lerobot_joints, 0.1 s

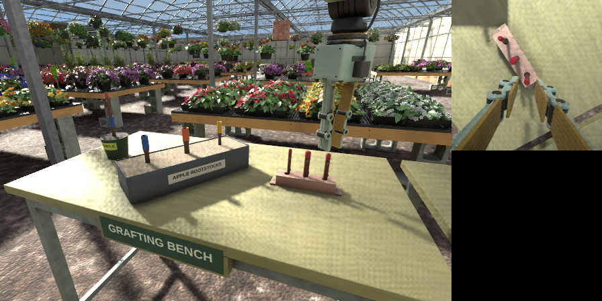R joints 21 66 43 0 72 -73, 1027 -387 958, 0 1 -100, 78 -63 -1, 34. Torso joints 147. Camera 335 -364 1173, 86 37 -36, 39 -92 -2
{"j1.pos": 21.4, "j2.pos": 65.7, "j3.pos": 42.7, "j4.pos": 0.5, "j5.pos": 71.8, "j6.pos": -72.6, "grip.pos": 19, "t1.pos": 147.5}

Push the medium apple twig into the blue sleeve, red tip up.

{"j1.pos": 21.3, "j2.pos": 65.9, "j3.pos": 43.2, "j4.pos": 0.2, "j5.pos": 71.1, "j6.pos": -72.3, "grip.pos": 19, "t1.pos": 147.5}
